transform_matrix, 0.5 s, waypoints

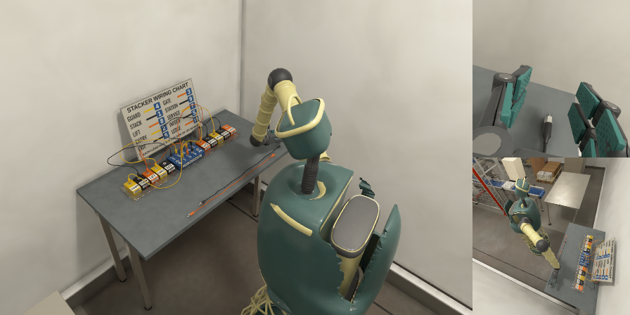R 556 -818 938, -14 -92 -37, -99 15 1, 60. Base. Camera -202 829 2212, 42 -65 -63, -83 -55 1
matrix: -0.048 -0.989 -0.138 0.556 -0.365 0.146 -0.919 -0.818 0.930 0.006 -0.368 0.938; gripper: 0.060
base: 0.000 0.000 0.000

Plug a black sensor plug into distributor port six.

matrix: -0.050 -0.988 -0.145 0.541 -0.367 0.154 -0.917 -0.812 0.929 0.007 -0.371 0.879; gripper: 0.022
